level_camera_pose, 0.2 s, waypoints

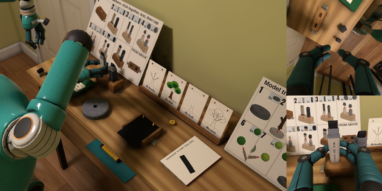R -172 885 1148, 73 15 67, 68 0 -74, 21, tips 0 -20 145, 12 19 146, -12 19 146. L -455 816 1205, 1 100 0, -29 1 -96, 19, tips 0 19 146, 12 -17 147, -12 -17 146. Base. Camera 980, 0 68 73, 100 -1 0
R457721537573515567568500426021t500500500i500500500m500500500 L386704551501600500471501404019t500500500i500500500m500500500 B500500500

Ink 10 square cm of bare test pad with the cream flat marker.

R457722537572514568569500427007t500528486i500477490m500475488 L386704551502600501472501404020
